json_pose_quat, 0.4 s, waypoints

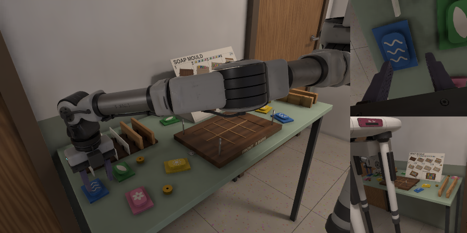R 576 588 41, 1 0 -100, 2 -100 0, 50. Base. Camera 70 677 445, 73 -53 -44, -61 -79 -7
{"arm": {"position": [0.576, 0.588, 0.041], "rotation": [0.001, 1.000, 0.008, 0.003], "gripper": 0.050}, "base": [0.000, 0.000, 0.000]}

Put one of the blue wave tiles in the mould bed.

{"arm": {"position": [0.584, 0.596, 0.046], "rotation": [0.005, 1.000, 0.013, 0.005]}}
